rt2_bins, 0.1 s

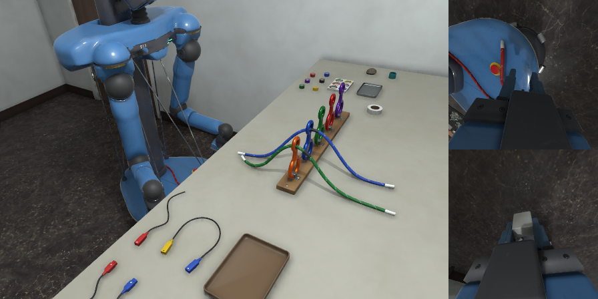R 360 -399 433, 5 -5 -100, -68 -73 0, 39. L 190 210 348, -33 2 -94, 92 21 -32, 32. Base. Camera 1110 -989 1442, -48 67 -56, 83 55 -6

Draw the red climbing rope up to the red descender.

0 128 128 128 128 128 128 252 117 123 127 129 131 131 168 128 128 128
